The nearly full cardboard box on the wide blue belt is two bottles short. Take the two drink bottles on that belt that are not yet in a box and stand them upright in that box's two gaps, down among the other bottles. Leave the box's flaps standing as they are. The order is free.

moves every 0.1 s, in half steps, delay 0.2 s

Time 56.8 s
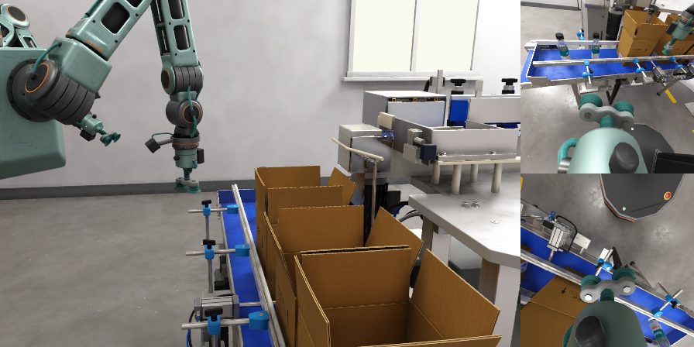C515 R456584518500600500420500560040e447453514 L386567595582555484476507403040e299479630

hold
R509500513500492498500
R521500534501478494500
R537502560501462490500
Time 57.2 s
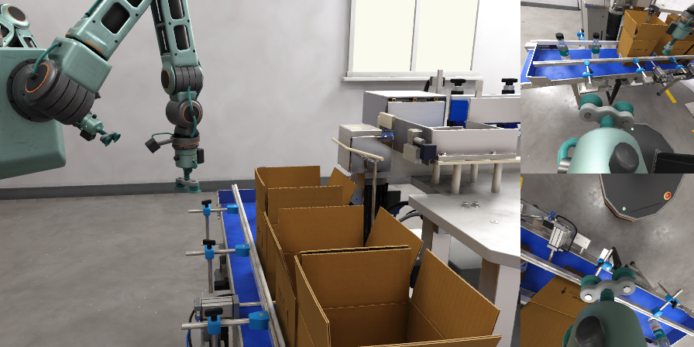C515 R456583519501600501418500558040e446453514 L386567595582555484476508403040e299479630

R551502583501450486500
R558502594502442482500
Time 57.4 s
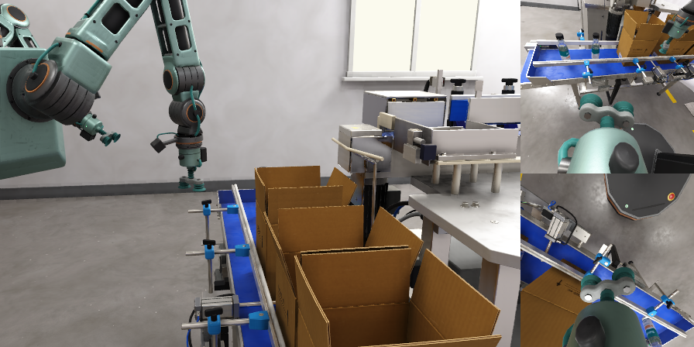C515 R460584525504600501411503546040e445454517 L386567595582555484476508403040e299479630

R560500594500440482500
R560500594498440482500
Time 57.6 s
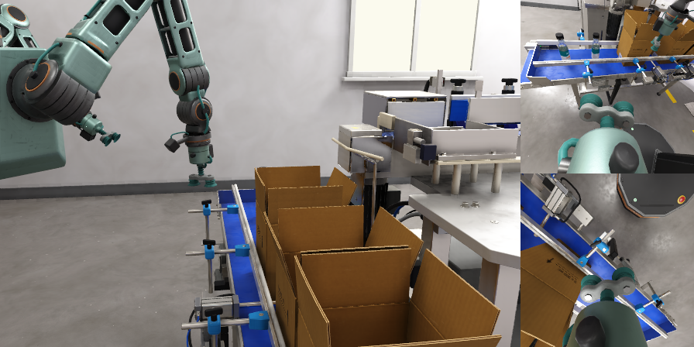C515 R466584535510599503404509526040e443456522 L386567595582556484476507403040e299479630

R560502596496442480500
R560502596494442479500
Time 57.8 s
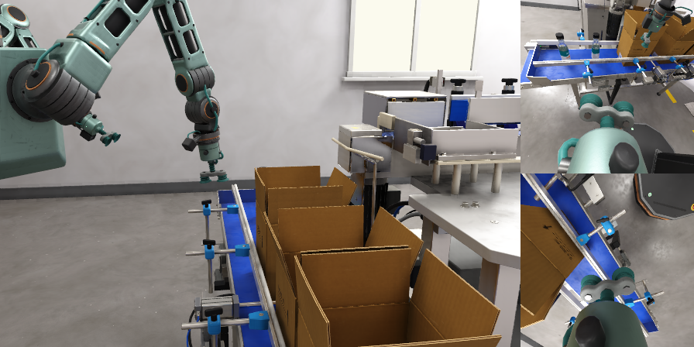C515 R473584546516599505401515504040e441459528 L386567595582556484476508403040e299479630

R560502596492440479500
R560502594492442479500
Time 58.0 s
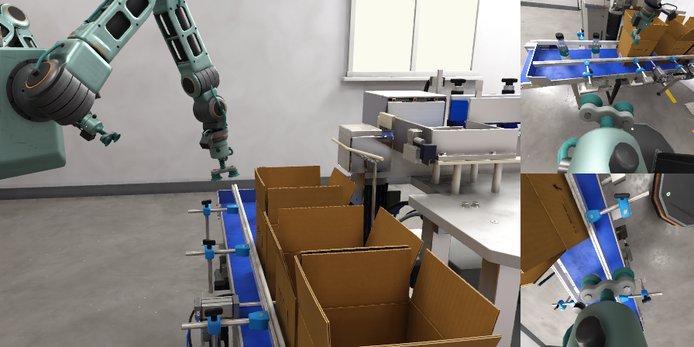C515 R481584559523597507406524477040e439462533 L386567595582556484476508403040e299479630

R560502594490442479500
R560502596488442477500
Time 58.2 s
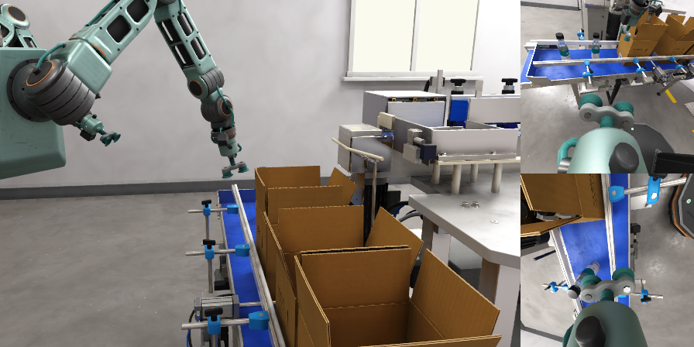C515 R487584569529595509415530456040e437467539 L386567595582556484476508403040e299479630

R562502596486444477500
R558500590484448476500
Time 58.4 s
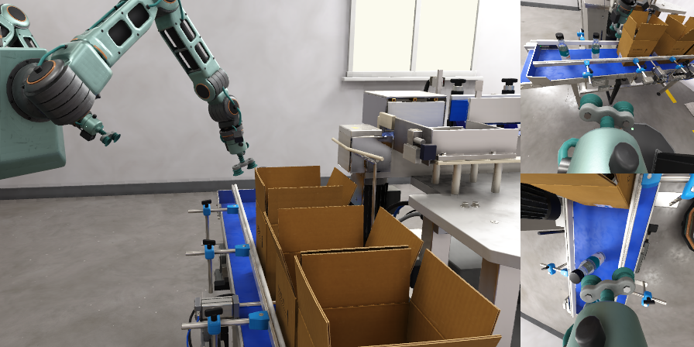C515 R492584577533594510426533442040e436473544 L386567595582556484476508403040e299479630

R555500583484452478500
R542500566487462483500
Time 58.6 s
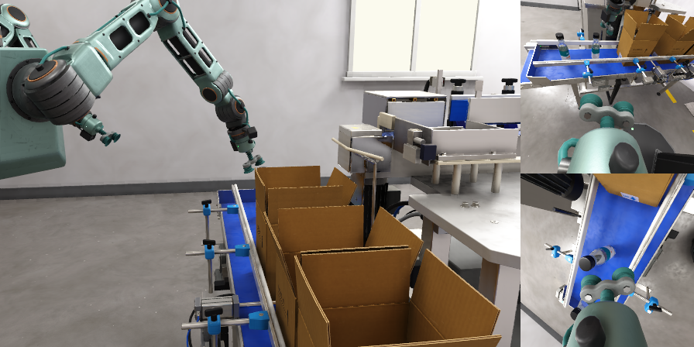C515 R499585589540591512445534423040e435479549 L386567595582556484476507403040e299479630

R530500547491472487500
R518500526497484492500
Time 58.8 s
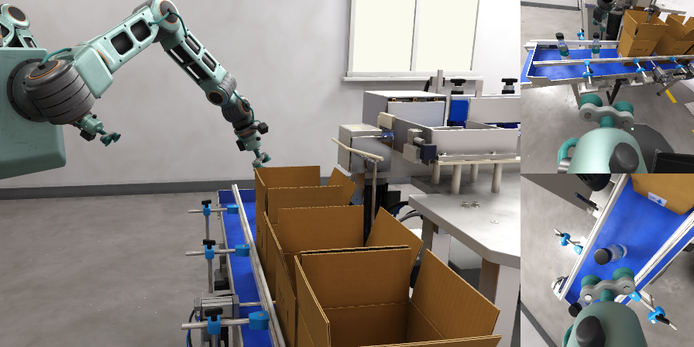C515 R503585595542590512455533417040e434485552 L386567595582556484476507403040e299479630

hold
hold
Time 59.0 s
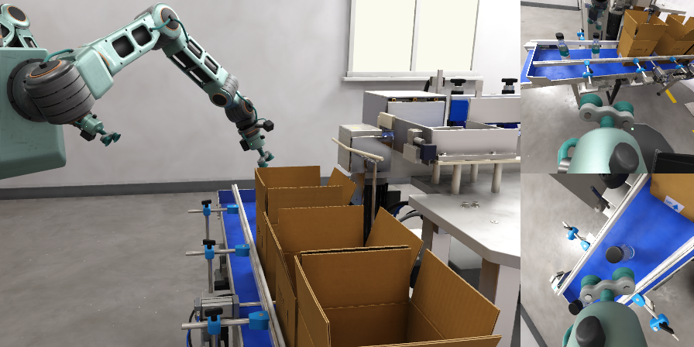C515 R505585598544589514462532413040e435487553 L386567595582556484476507403040e299479630

R500498498500500498500
hold
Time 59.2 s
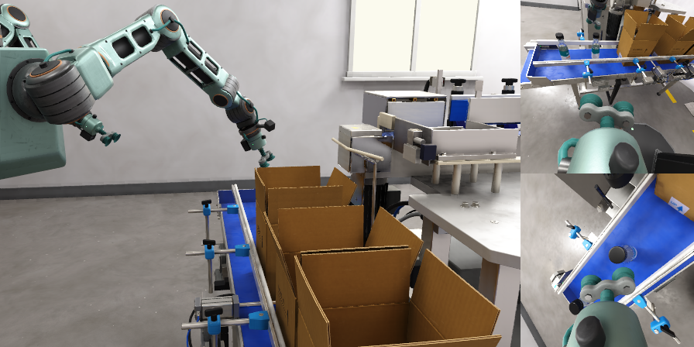C515 R505585598544588514463533413040e434487553 L386567595582555484476507403040e299479630

R504504500500500502460
R518518502497500508500
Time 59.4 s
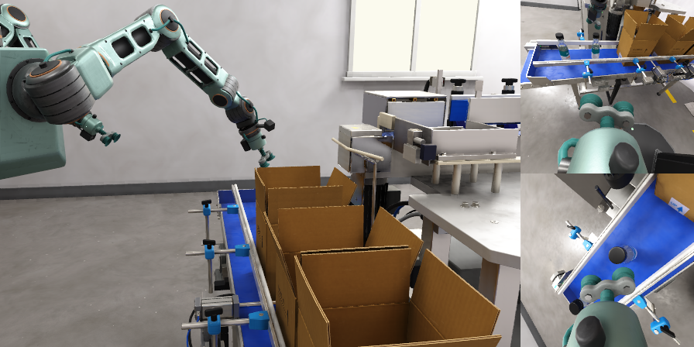C515 R505585598545588514463533413040e434487553 L386567595582555484476507403040e299479630

R534534503497500514500
R542546504494500518500
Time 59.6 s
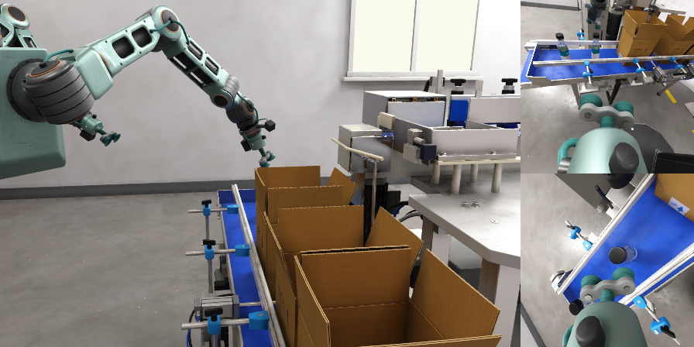C515 R506586599543589513462531413040e437489553 L386567595582555484476508403040e299479630

R542548502494500520500
R528540501497500514500
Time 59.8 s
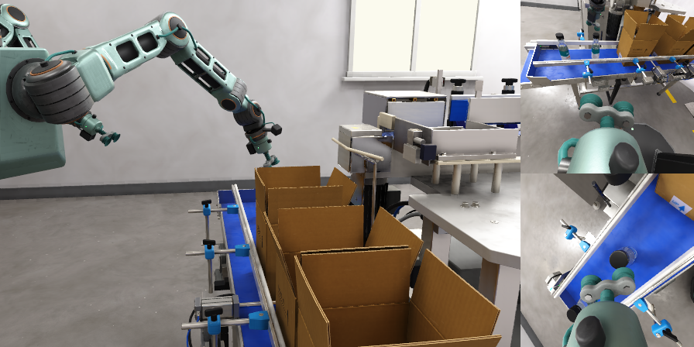C515 R511591599537592511460527412000e443495552 L386567595582555484476508403040e299479630

R512532499499500506500
R506524501500500502500
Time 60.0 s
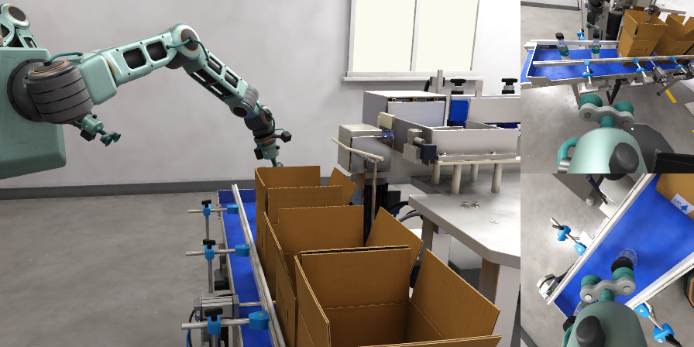C515 R515596599531595510459523412000e449501551 L386567595582556484476507403040e299479630

R508518503500500502500
R510518503500500504500
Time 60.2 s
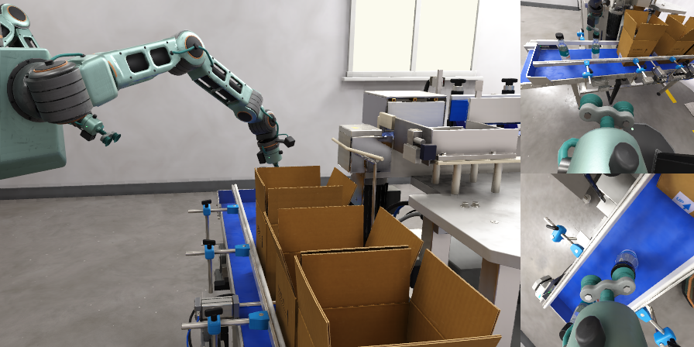C515 R515598599530595509458522412000e450504550 L386567595582555484476508403040e299479630

R510516501500500504500
R504510500
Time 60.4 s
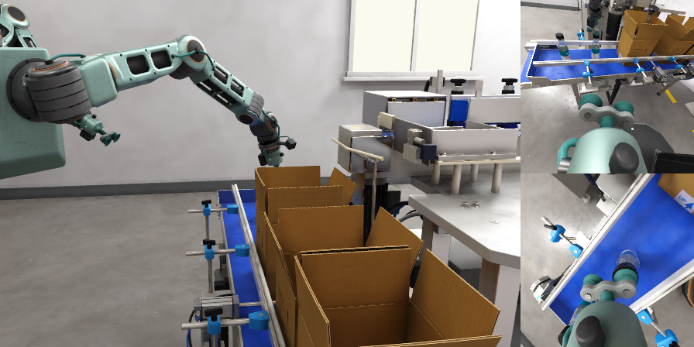C515 R516600600529595509458521412000e452507550 L386567595582555484476508403040e299479630

R502506500500500500500
hold
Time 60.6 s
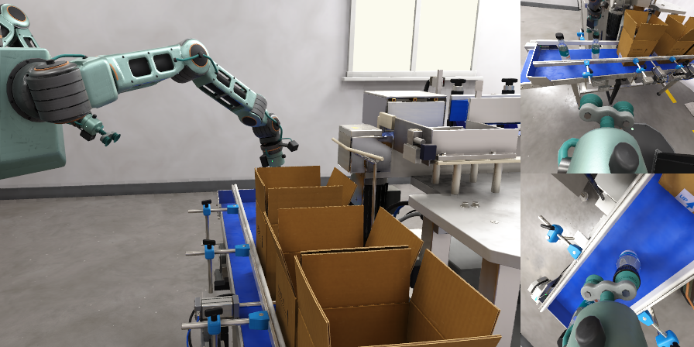C515 R517601600527596508458519411000e453508549 L386567595582555484476508403040e299479630

hold
R500490498502500498500
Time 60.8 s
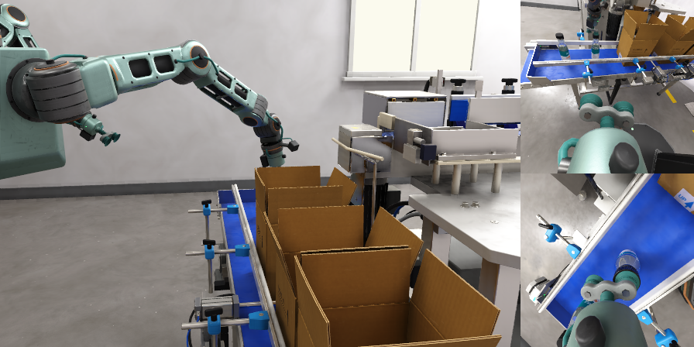C515 R517601600526596507458518411000e454509549 L386567595582555484476507403040e299479630

R500470498
R496438500505500494500
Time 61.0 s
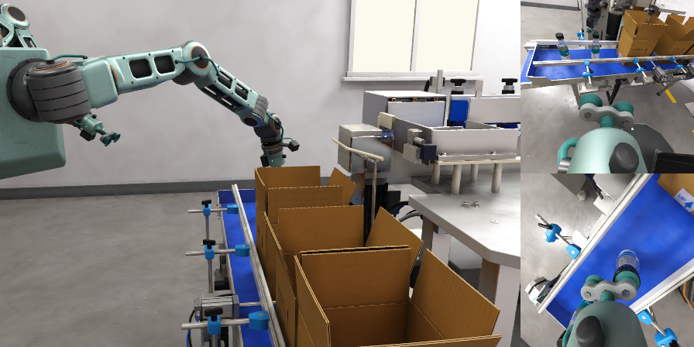C515 R517600600525597507457517411000e454508549 L386567595582555484476507403040e299479630

R488410499507500491500
R484396497509500489500
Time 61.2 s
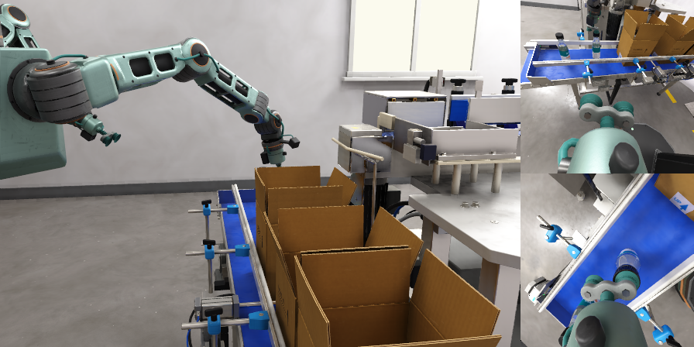C515 R516595599526596506457517411000e452503549 L386567595582556484476507403040e299479630

R485392493507498489500
R489392485507498489500
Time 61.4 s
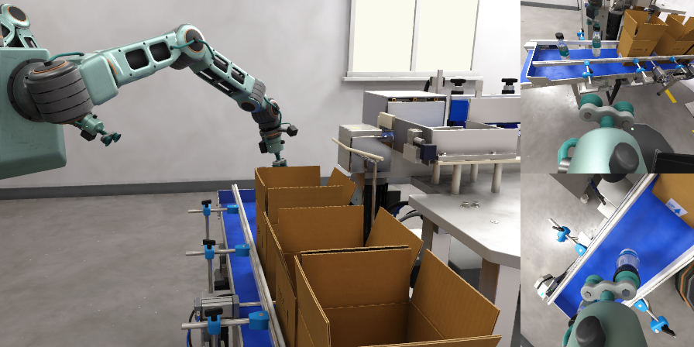C515 R514584599529595508458520411000e448494549 L386567595582555484476507403040e299479630

R492396477507498491500
R495398467505498492500
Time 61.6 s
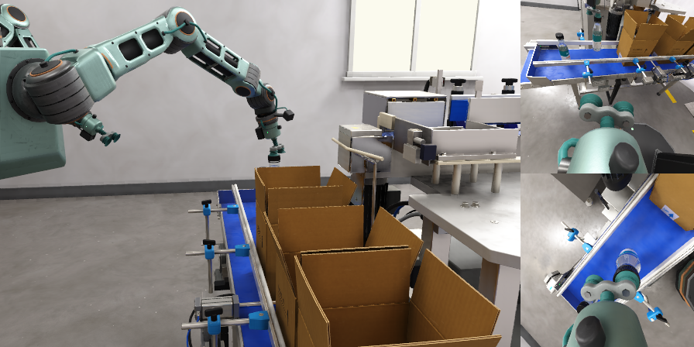C515 R513572598532594509460522411000e444484547 L386567595582555484476507403040e299479630

R496398457505498492500
R499402448
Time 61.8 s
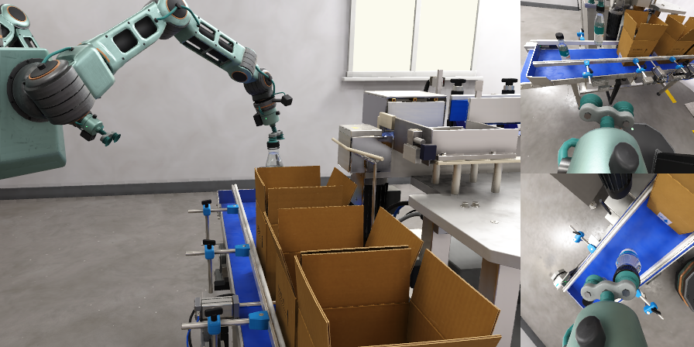C515 R512559593533594510461523411000e440476544 L386567595582555484476507403040e299479630

R501406444e476428450
R505408440
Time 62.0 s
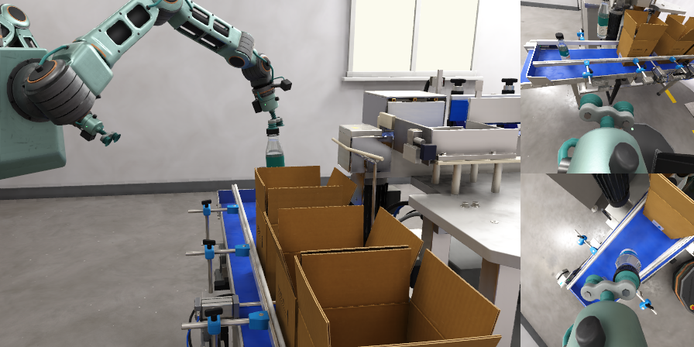C515 R512551589534593510461524411000e436468540 L386567595582555484476507403040e299479630

R506408436506498497500
R504412434
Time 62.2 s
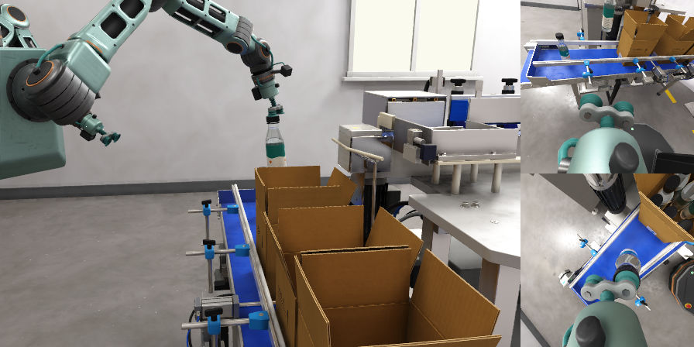C515 R512541582534593510461524411000e434461534 L386567595582555484476507403040e299479630

R502418428504498496500
R503430418505496494500
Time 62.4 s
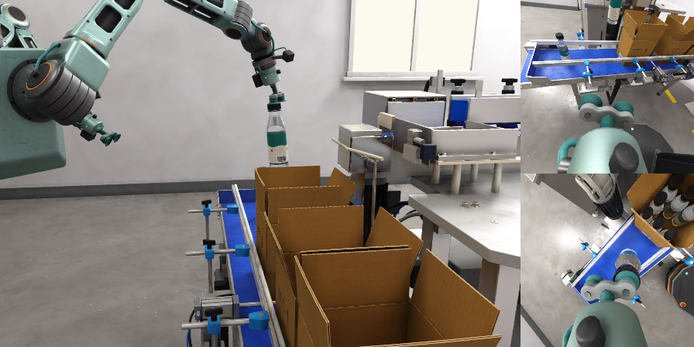C515 R513532575534593511462524411000e432455529 L386567595582555484476507403040e299479630

R504442410
R504460410
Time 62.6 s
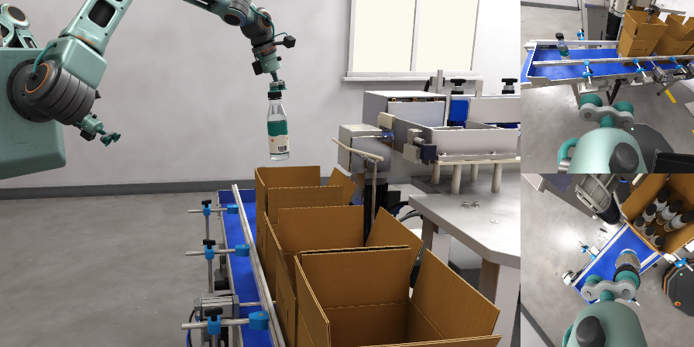C515 R513524566535593511463524410000e429450523 L386567595582555484476507403040e299479630

R504478416504498496500
R504490434
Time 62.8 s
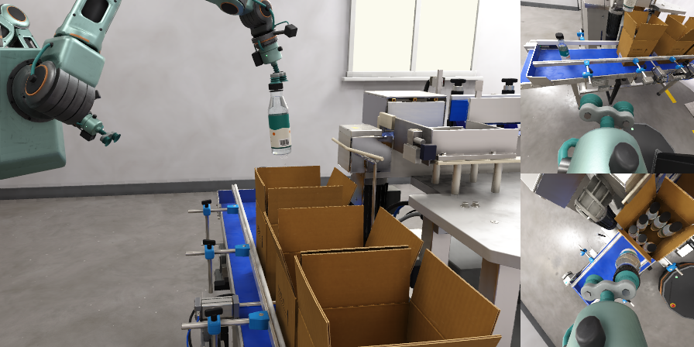C515 R513519556535593512464525410000e427446518 L386567595582555484476507403040e299479630

R504496458506498497500
R502498480
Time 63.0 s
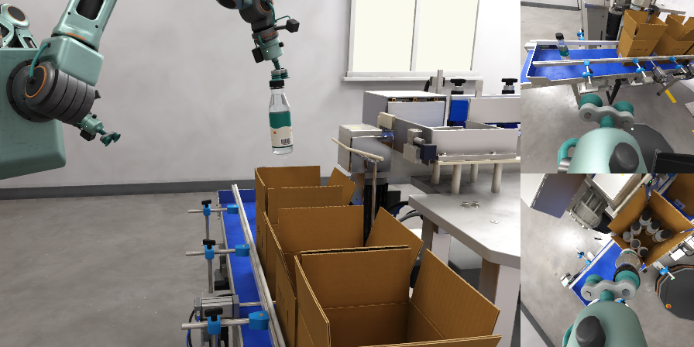C515 R514519548535593512464525410000e426444515 L386567595582555484476507403040e299479630

hold
R500496500507500495500
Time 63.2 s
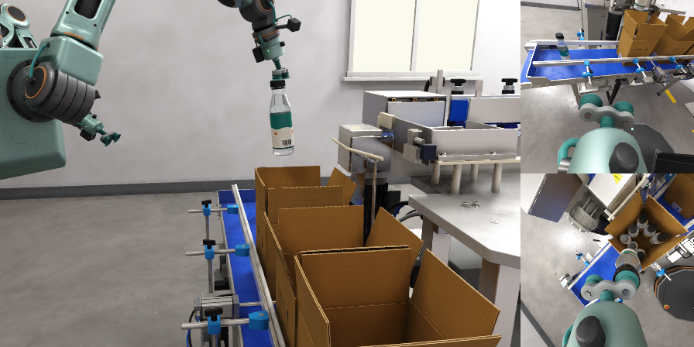C515 R514519546535593513465525410000e426443513 L386567595582555484476507403040e299479630

hold
R500498500509500495500
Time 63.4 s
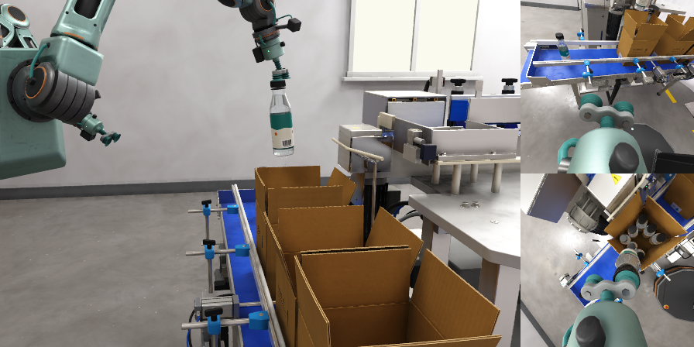C515 R514518546535593513465526410000e426443513 L386567595582555484476507403040e299479630

hold
hold
